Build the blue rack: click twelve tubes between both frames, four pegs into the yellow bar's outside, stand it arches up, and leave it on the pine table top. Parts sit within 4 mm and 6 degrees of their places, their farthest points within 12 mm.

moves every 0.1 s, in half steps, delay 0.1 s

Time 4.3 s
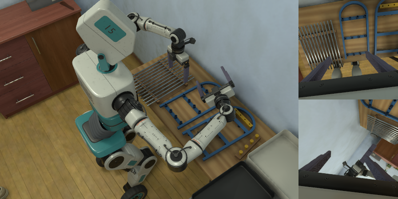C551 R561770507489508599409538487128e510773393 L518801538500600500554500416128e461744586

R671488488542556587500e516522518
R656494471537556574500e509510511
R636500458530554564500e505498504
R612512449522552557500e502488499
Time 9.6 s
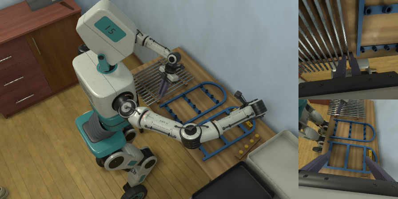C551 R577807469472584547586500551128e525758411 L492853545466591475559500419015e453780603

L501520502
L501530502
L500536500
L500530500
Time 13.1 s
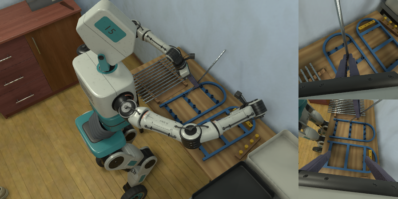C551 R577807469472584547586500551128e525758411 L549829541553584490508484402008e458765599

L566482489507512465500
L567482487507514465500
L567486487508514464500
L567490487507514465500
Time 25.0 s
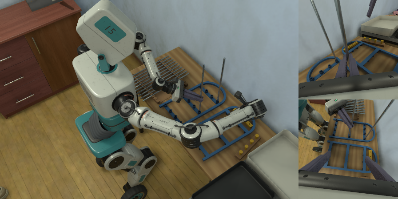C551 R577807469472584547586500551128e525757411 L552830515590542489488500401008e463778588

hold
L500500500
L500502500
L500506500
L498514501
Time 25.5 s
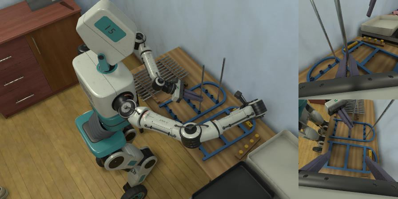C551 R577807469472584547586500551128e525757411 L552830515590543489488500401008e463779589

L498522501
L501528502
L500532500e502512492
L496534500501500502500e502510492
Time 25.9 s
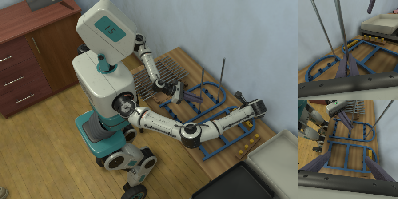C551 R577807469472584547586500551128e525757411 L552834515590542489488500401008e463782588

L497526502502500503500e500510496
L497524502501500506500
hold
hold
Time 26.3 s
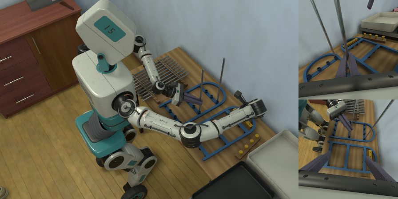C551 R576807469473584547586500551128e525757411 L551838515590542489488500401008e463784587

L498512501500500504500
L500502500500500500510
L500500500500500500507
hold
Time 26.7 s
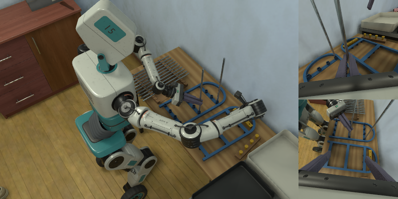C551 R576807469472584547586500551128e525757411 L551838515590542489488500401008e463784587

hold
hold
hold
hold
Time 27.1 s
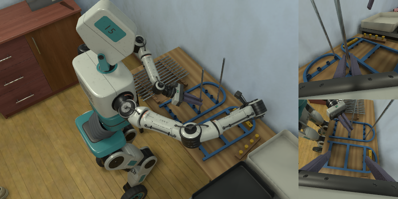C551 R577807469472584547586500551128e525757411 L551838515590542489488500401015e463784588

hold
L488500503
L473500505499498503500
L458504512498496508500e493492519
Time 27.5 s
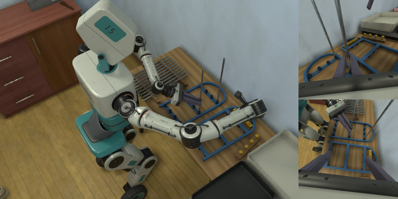C551 R577807469472584547586500551128e525757411 L550838516590543489488500401015e462784588

L451508519497494514500e492484521
L450512526493492523500
L456512527493490530500
L460514530492488533500
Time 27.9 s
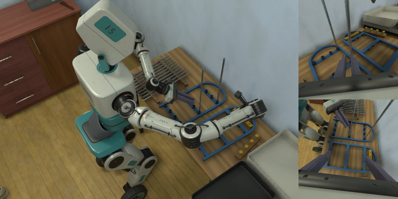C551 R577807469472584547586500551128e525757411 L539840520584554492493495400015e460781593

L460514530492488533500
L458514531492488533500e489472524
L458514531492488533500e489472521
L457512529492488533500e488480519
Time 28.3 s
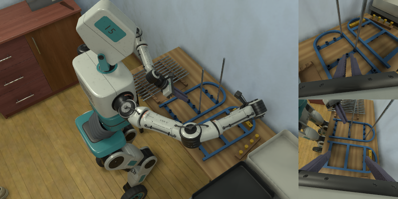C551 R577807469472584547586500551128e525757411 L530843527568573495505489401015e458776598

L457512529492486533500e488480519
L457512529492486533500
L457512529492488533500
L457510529491488534500
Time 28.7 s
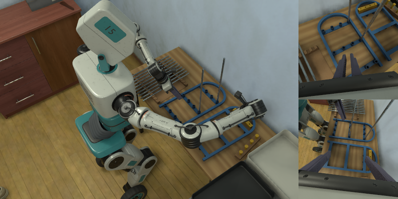C551 R577807469472584547586500551128e525757411 L520845533548587496518485403015e455772602

L457510529491486534500
R500500500 L456510527492488533500
L454510529492488533500
L455510526492488533500
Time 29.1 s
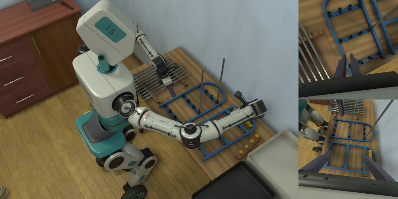C551 R577807469472584547586500551128e525757411 L510847540525596493531485406015e452771606

L456508527492486533500
L456508527492488533500e487504513
L456508527491488531500e491504508
L455506526492488533500
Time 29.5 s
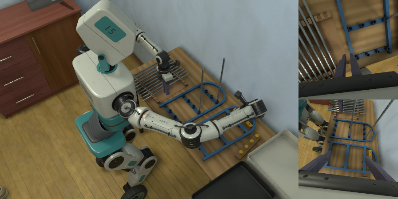C551 R577807469472584547586500551128e525757411 L500849546502599488543488410015e449773609

L455506526492488533500
L458504526491488531500
L458504526491488531500
L462510522494490528500
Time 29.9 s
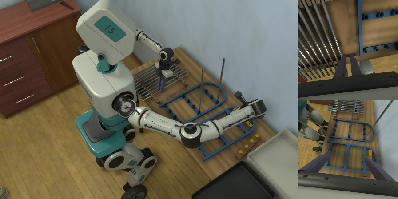C551 R577807469472584547586500551128e525757411 L491850552479596480553494416015e447775611

L470514516495492522500
L481514512498494515500
L490514506
L497508502499500503500
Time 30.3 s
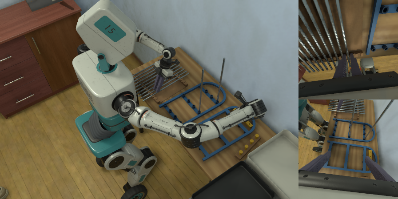C551 R577807469472584547586500551128e525757411 L485852555466591475559500419015e445778612

hold
hold
hold
L500510500
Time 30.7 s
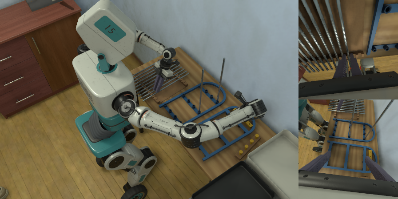C551 R577807469472584547586500551128e525757411 L485853555466590475558500419015e445779611

L501520502
L502530503
L504534502
L502528499
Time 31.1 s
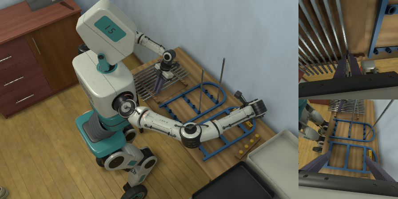C551 R577807469472584547586500551128e525757411 L485858556465590475558500419015e445781611

L500518500
hold
L500504500
L500502500502500499485
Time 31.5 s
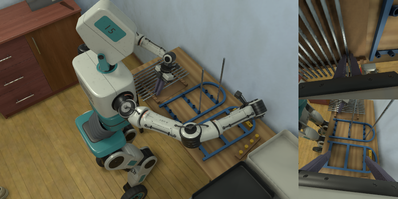C551 R577807469472584547586500551128e525757411 L485861556466591475558500419015e446784610

hold
hold
hold
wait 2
L500486500e500484504
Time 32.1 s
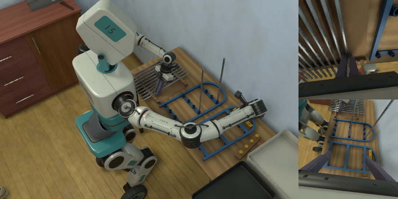C551 R577807469472584547586500551128e525757411 L485862556466591476558500419008e446784610

L501472497499500498500
L506458491500504493500
L509448485499508487500
L515450474499514479500
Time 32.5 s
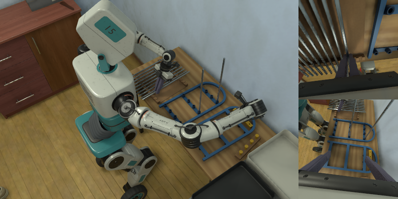C551 R577807469472584547586500551128e525757411 L486856555468592476557499418008e446780611

L519456467499516472500
L522460463502518468500
L522464463500520467500
L523468462499520468500
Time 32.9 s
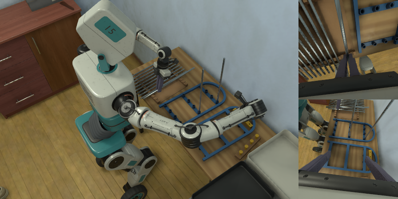C551 R577807469472584547586500551128e525757411 L489846548484597479546488412008e445774613

L523470462499518468500
L523474462500518469500
L523476462502518468500e503484498
L524478459500518467500e506484494
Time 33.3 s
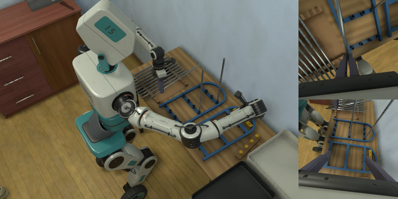C551 R576807469472584547586500551128e525757411 L495839539505598480528479406008e445771613

L524480459500518467500
L524480459499518468500
L524480459499518468500
L524482459500518467500
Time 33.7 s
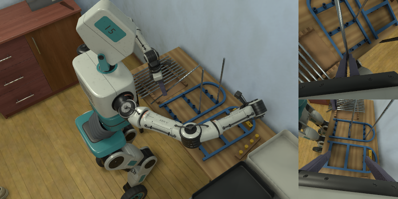C551 R577807469472584547586500551128e525757411 L500835530527594478509475404008e446768611

L526482458500518467500
L526480458500518467500
L526480458500516467500
L525482456500516467500
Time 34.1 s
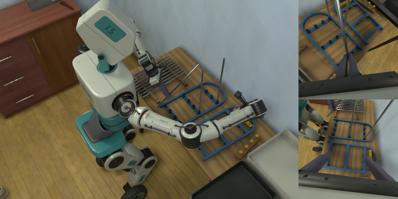C551 R577807469472584547586500551128e525757411 L506830521547584473489476404008e448770610

L525482456500518467500e512512485
L526484455500518467500e512516485
L526486455500518467500e510524486
L527488457500518467500
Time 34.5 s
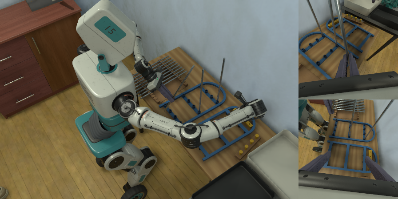C551 R576807469472584547586500551128e525757411 L511827511562571467471482406008e451773606

L527492457500518467500
L528498459500516467500
L528504461502516468500
L525512468502514473500
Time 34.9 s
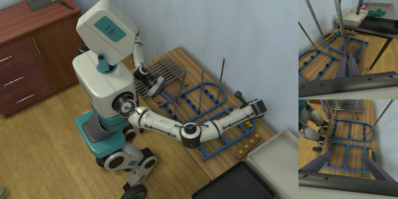C551 R577807469472584547586500551128e525757411 L517825502573554458455492411008e453781603

L520520478500510481500
L510518489500506488500e495524496
L502514496
L500508500
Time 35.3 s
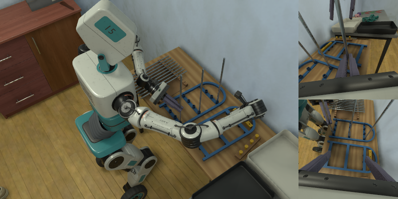C551 R577807469472584547586500551128e525757411 L521828496577542452447500415008e452790601

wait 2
L500500500
hold
L500506500
L500514500
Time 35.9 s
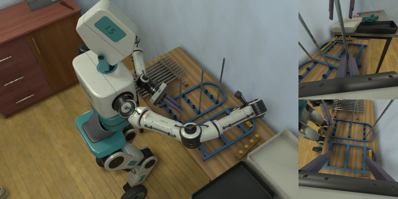C551 R577807469472584547586500551128e525757411 L522830496577542452447500415008e452790601

L500524500
L500530500
L498532501501500502500
L498532501502500503500
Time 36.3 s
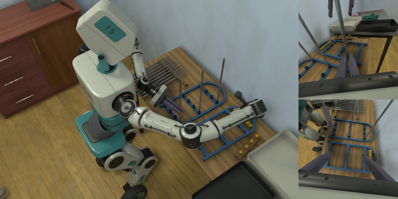C551 R577807469472584547586500551128e525757411 L522834496577542452447500415008e451794600

L499526503502500503500
L498524504503500505500
L498524504
hold
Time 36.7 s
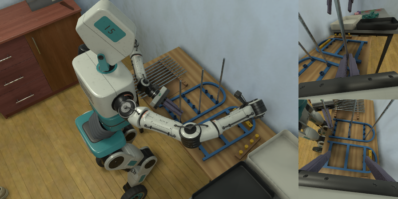C551 R576807469473584547586500551128e525757411 L521837496577542452447500415008e450797600

hold
L499512503502500503500e503494498
L500502500500500500510e503494498
L500500500500500500507
hold
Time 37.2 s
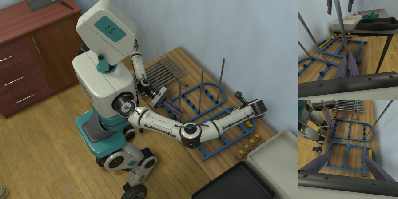C551 R577807469472584547586500551128e525757411 L521837496577542452447500415008e450796600

hold
hold
hold
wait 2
L490500506
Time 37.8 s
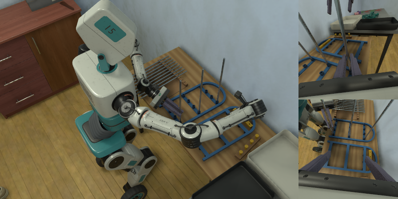C551 R577807469472584547586500551128e525757411 L521837496577542452447500415015e450796600

L477500517499498503500
L467504530501494509500
L465506538500492514500
L470510542498488523500e490472522
